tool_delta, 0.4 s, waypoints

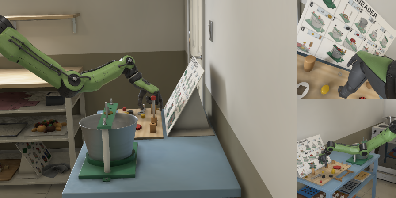R -6 504 1870, 0 100 0, 96 0 -28, 47, tips 15 6 122, 15 92 125, 6 44 74, -10 40 66. Base. Camera 571, -1 24 97, 100 3 0

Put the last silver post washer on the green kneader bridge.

R503521529500500494473t501519484i501481482m500500500r500500500
